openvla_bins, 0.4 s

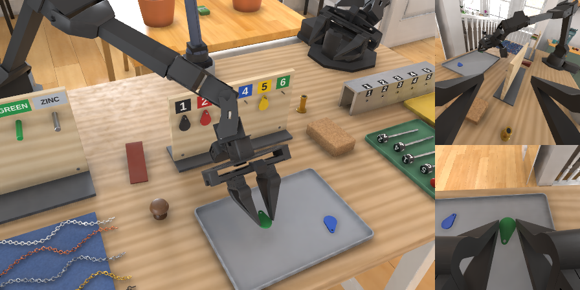R 76 118 635, 29 96 4, -90 29 -34, 23. L 233 -209 829, -71 63 -32, -70 -57 43, 66. Camera 558, 1 -77 -64

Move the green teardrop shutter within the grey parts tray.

141 119 169 132 87 97 77 128 128 128 128 128 128 255
